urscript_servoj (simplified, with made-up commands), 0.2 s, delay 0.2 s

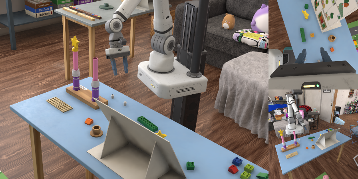R joints -21 8 122 30 47 85, 427 229 265, -3 38 -92, 100 9 1, 50. Torso joints 479. Camera 1112 1711 1035, -40 -79 -47, -90 44 5
servoj([-0.3675, 0.1390, 2.1315, 0.5245, 0.8232, 1.4894])
rq_move(140)
set_torso([0.479])

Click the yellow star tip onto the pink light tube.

servoj([-0.5856, 0.3414, 1.9570, 0.5024, 0.9164, 1.2253])
